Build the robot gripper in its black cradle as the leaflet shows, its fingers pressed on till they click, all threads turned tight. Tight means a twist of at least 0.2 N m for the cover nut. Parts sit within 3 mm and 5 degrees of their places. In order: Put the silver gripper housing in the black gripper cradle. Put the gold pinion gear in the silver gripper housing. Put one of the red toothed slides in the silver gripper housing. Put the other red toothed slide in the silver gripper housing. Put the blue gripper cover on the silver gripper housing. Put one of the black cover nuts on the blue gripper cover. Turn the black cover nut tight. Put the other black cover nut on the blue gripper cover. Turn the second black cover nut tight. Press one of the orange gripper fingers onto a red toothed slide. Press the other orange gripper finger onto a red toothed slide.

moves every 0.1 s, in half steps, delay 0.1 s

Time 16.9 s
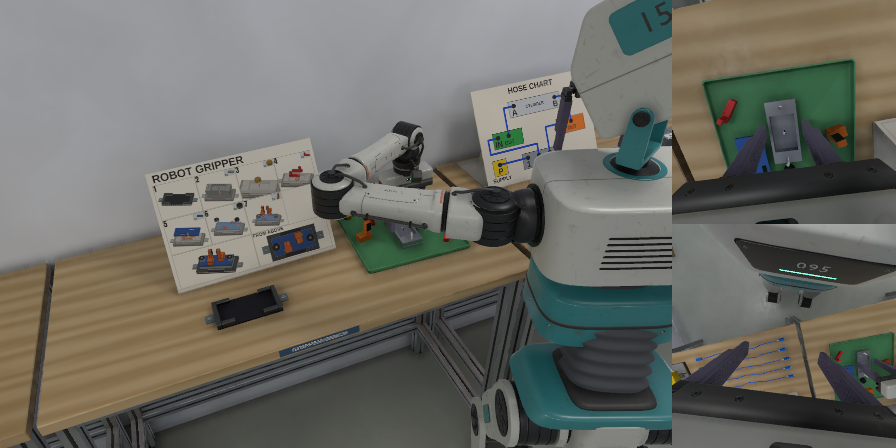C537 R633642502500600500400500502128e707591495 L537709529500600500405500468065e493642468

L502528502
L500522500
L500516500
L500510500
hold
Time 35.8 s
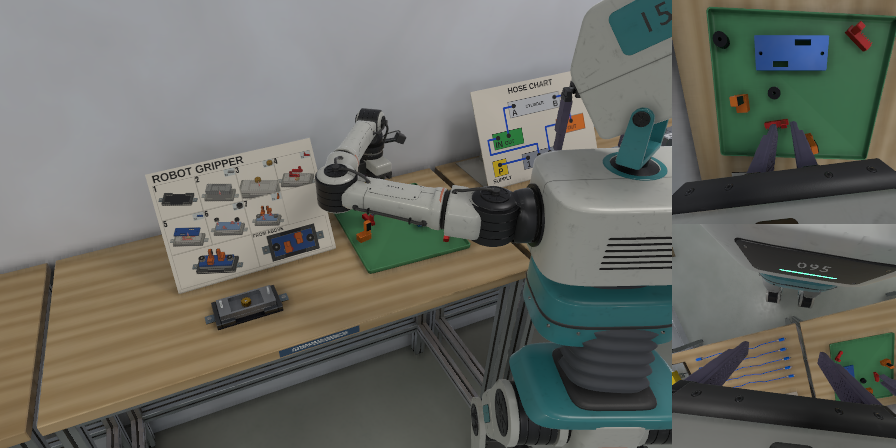C537 R634642502500600500400500502128e707591495 L516707545500600500548500412024e495642473

hold
hold
L498516500
L498530500
L500530500
L500522500
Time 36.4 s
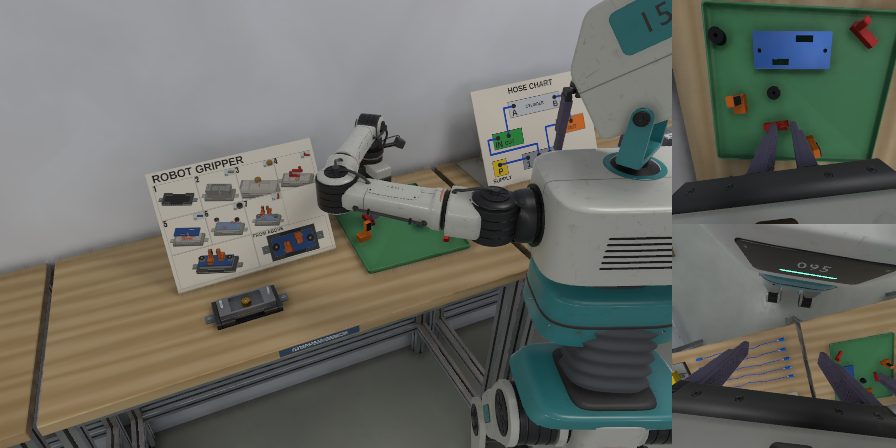C537 R634642502500600500400500502128e707591495 L515712546500600500548500412024e495643473

L500516500
L500508500
hold
L500500500
L500500500500498500476
hold
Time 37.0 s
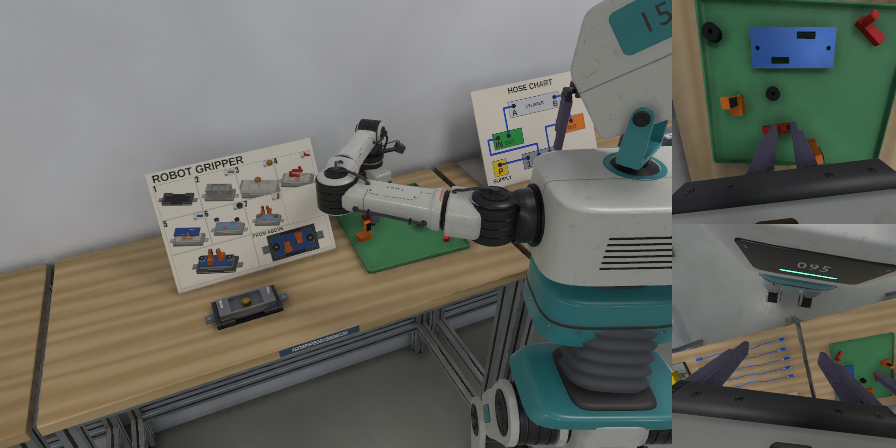C537 R634642502500600500400500502128e707591495 L515714545500600500548500412024e495644473

hold
hold
hold
hold
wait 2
L500474500
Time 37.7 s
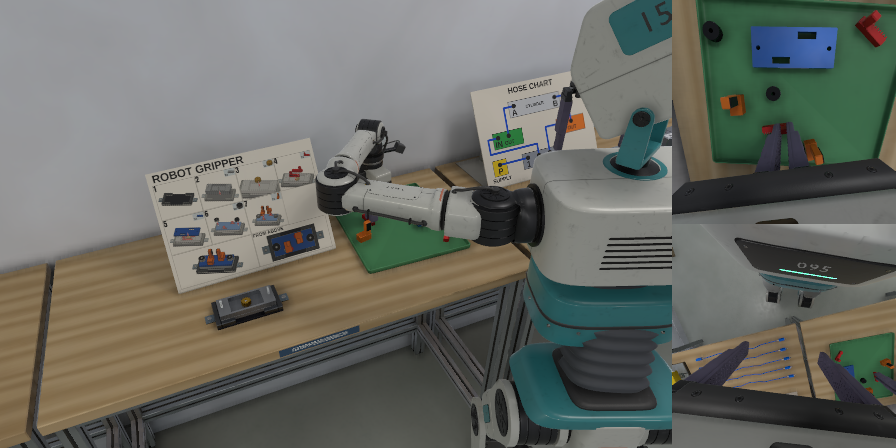C537 R634642502500600500400500502128e707591495 L515714545500600500549500413011e495644473

L499446496
L495424476500494500500
L486418452500486500500
L473444420500478500500
L462480393498468498500
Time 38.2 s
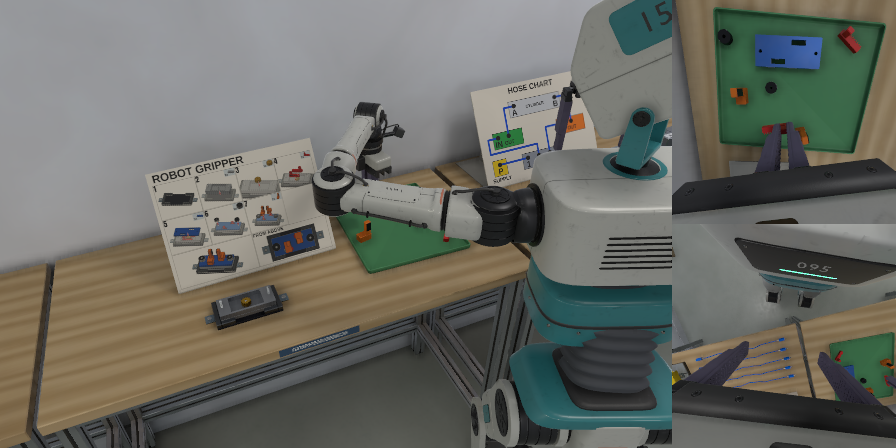C537 R634642502500600500400500502128e707591495 L514699540500600501553501415011e493641468

L446498386498460498500
L431502392498456498500
L421502402498454498500e499510396
Re500502500 L412502410498452500500e508514409
L406500417498450500500e512512420
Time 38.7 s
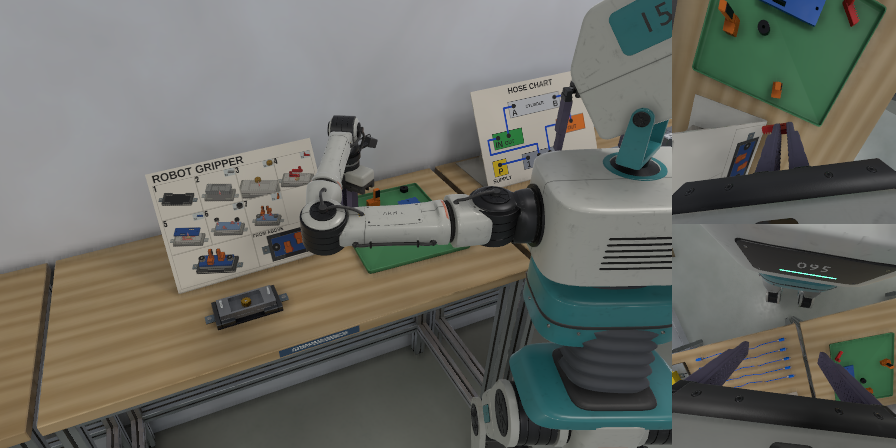C537 R634642502500600500400500502128e707591495 L497696511500600501581500441011e489643437

L400500422498448500500e513506436
L397502427498448500500e512504451
L394502432498448502500e511502463
L392500432498448502500e509506474
L393500434500448502500
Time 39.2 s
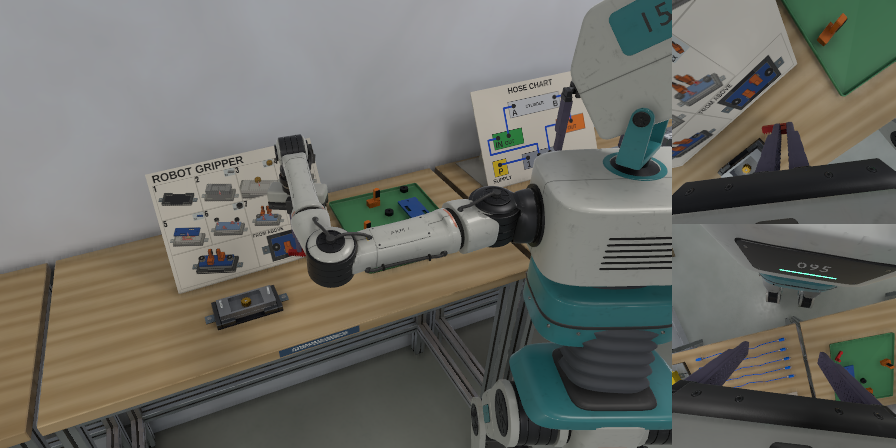C537 R634642502500600500400500502128e707591495 L469696490501600500599499487011e492645421

L395500436500448502500
L402504440498452502500
L428520458498466502500
L456536476499480504500
L480536492e502508498
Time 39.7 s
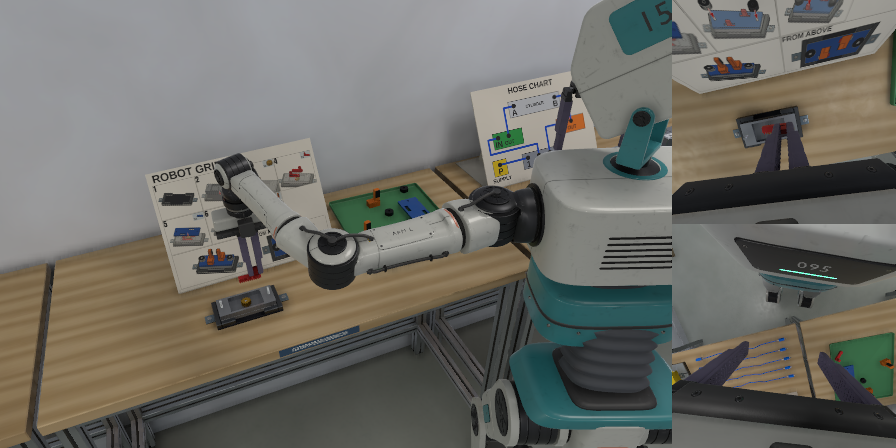C537 R634642502500600500400500502128e707591495 L443698473502600501595498532011e493644419

L494530499500498502500e502512498
L500522502
L500516502
L500510500
hold
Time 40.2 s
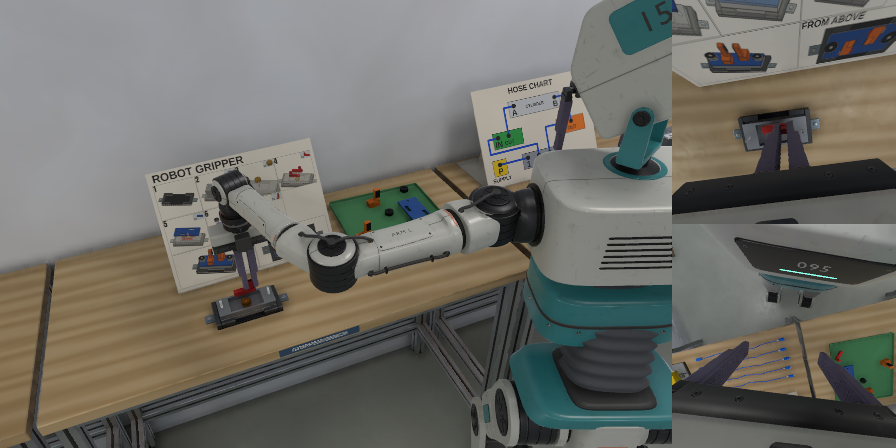C537 R634642502500600500400500502128e707591495 L440706472500600500593500536011e493646419

hold
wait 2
L500502500
L500506500
L500510500
L500510498
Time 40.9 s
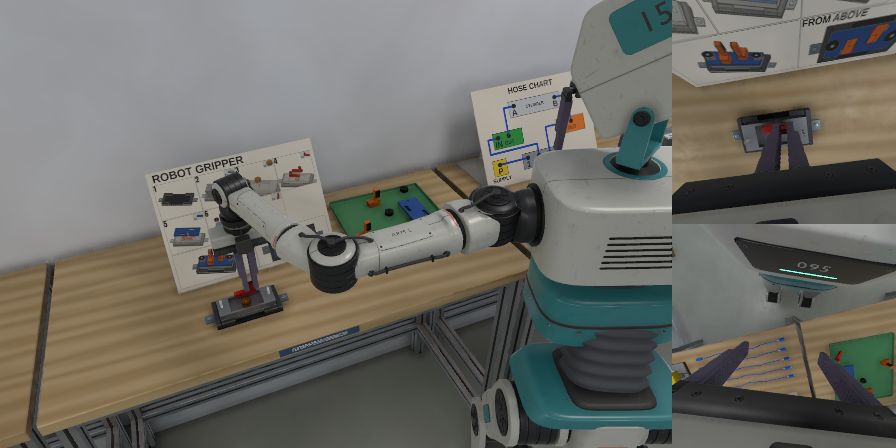C537 R634642502500600500400500502128e707591495 L441707472500600500593500536011e493646419

L500510500
L500510502
L500510502
L500512500
L500508500
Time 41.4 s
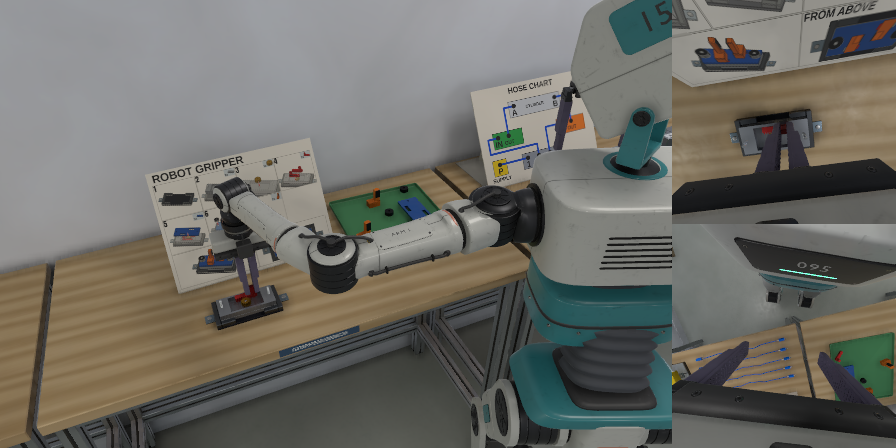C537 R634642502500600500400500502128e707591495 L441710472500600500593500536011e493646419

hold
L500502500
hold
hold
L500502500500500500510
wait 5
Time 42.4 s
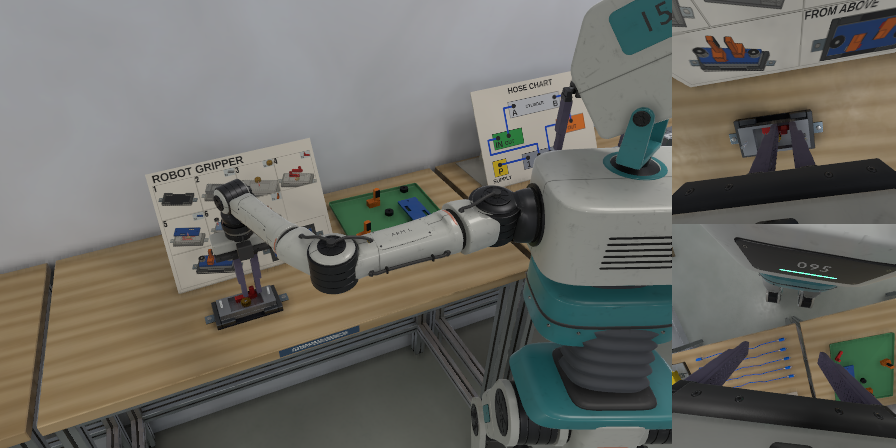C537 R634642502500600500400500502128e707591495 L441711472500600500593500536021e493646418

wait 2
L502474500
L509448504500504500503
L541442520500522500500
L575448536498540500500e504500489
L599468547498550500500e503508493
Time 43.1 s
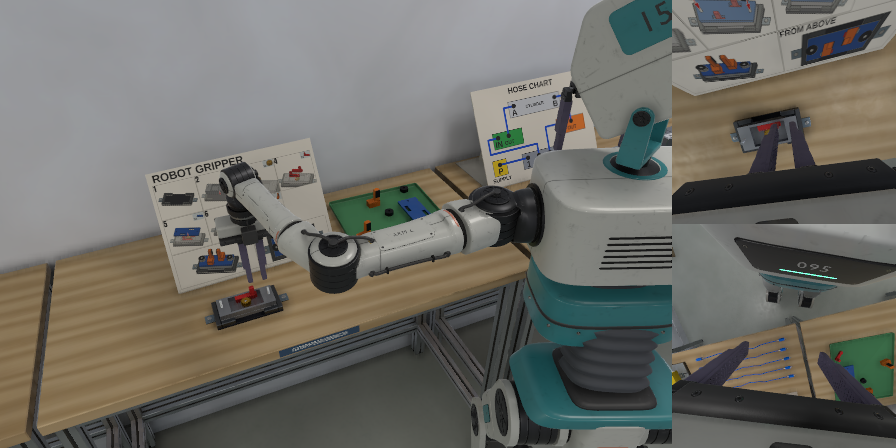C537 R634642502500600500400500502128e707591495 L447701475500600500597500524021e494645417

L611490555500558498500e503504493
L616500556500560498500e499504504
L618502556500560498500
L619502555499562496500
L619502555499562496500
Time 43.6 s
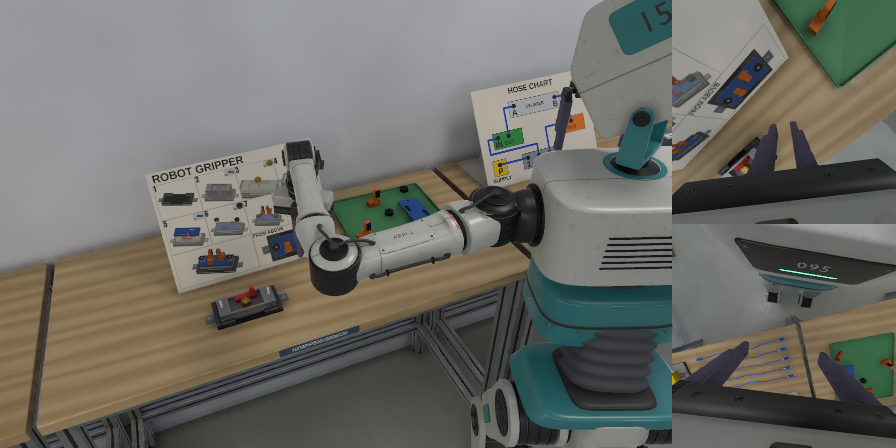C537 R634642502500600500400500502128e707591495 L478698490499600500595501470024e494646417

L618500558502560498500
L618500558502560498500e485498558
L619502555500560498500e485498575
L618502556500560498500e487492586
L618500556500560498500
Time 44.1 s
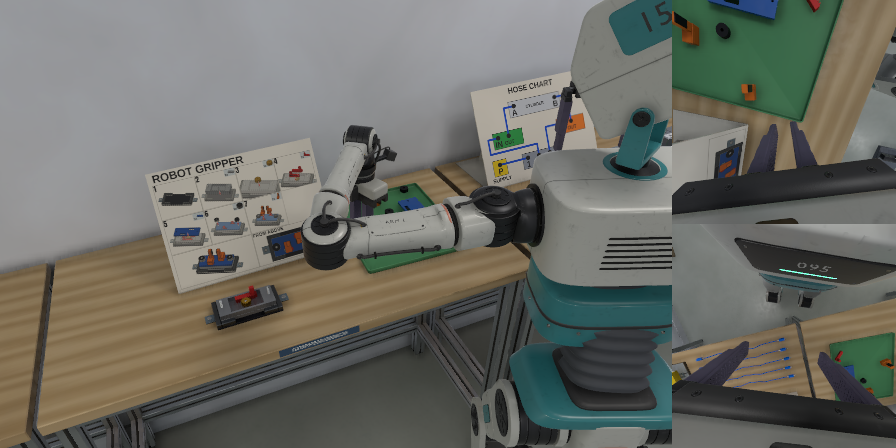C537 R634642502500600500400500502128e707591495 L510698505499600500563501422024e490644432

L618500556500560498500
L618500556500560498500
L616500556500560498500
L616500556502560498500
L615502554502558498500e544484616
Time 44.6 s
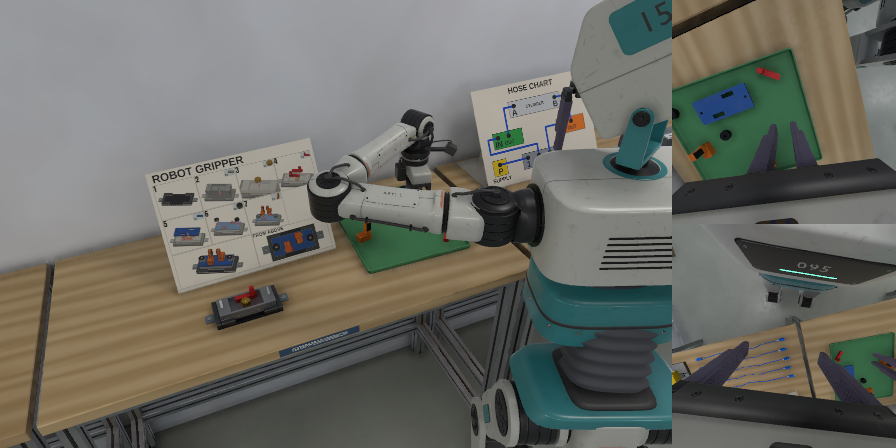C537 R634642502500600500400500502128e707591495 L543698521499600499509500400024e491641464

L608510549500556498500
L593520544502548498500
L557538527502530498500
L521546512502512498500
L502532502
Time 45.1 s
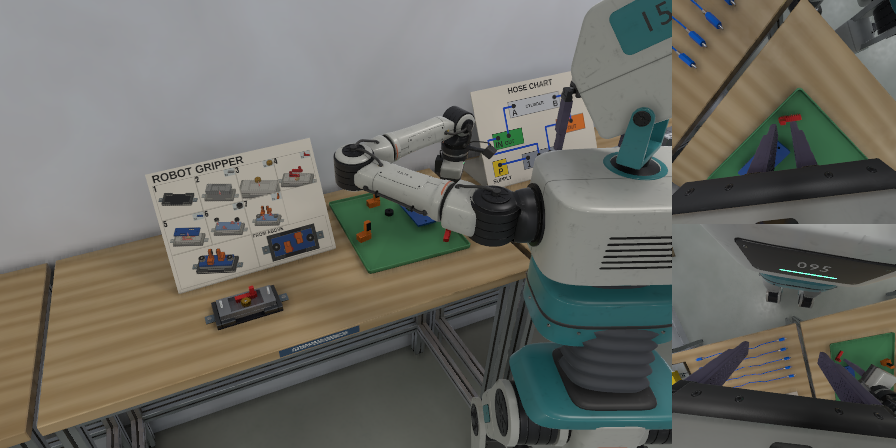C537 R634642502500600500400500502128e707591495 L567706531500600499467499406024e504641490

hold
hold
hold
hold
L500514502
L500528502500498500500
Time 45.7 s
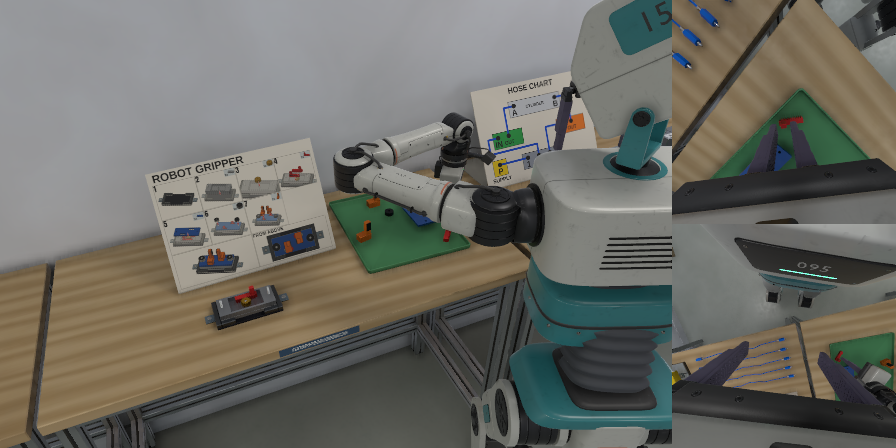C537 R634642502500600500400500502128e707591495 L567707531500600500467500406024e504641490

L498530502
L498524500
L500516500
L500508500
hold
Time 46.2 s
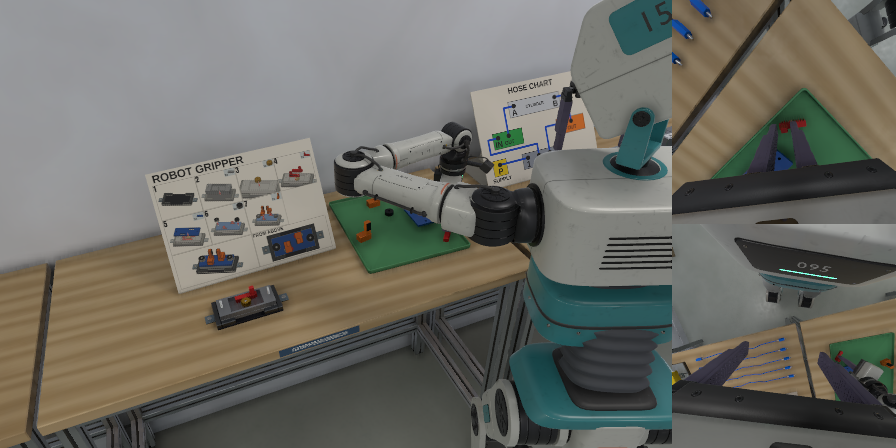C537 R634642502500600500400500502128e707591495 L567714532500600500468500405024e504644490

hold
L500500498500500500476
hold
L500500500
hold
hold
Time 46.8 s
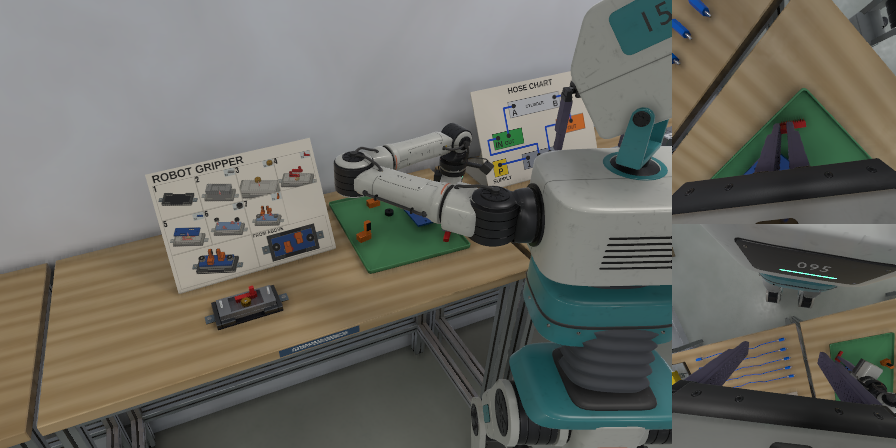C537 R634642502500600500400500502128e707591495 L566714531500600500468500405011e504644490

hold
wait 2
L500474500
L495448497500498500500
L474428485500486500500
L447420472500474500500
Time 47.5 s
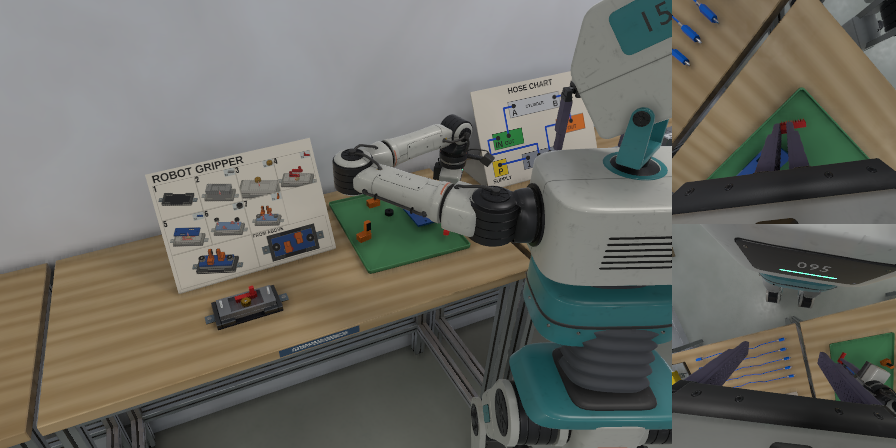C537 R634642502500600500400500502128e707591495 L565706531500600500470500405011e503642489

L420444457498460500500
L401476445498450500500
L392494440498448500500
L390500439498446500500
L390502441498446500500
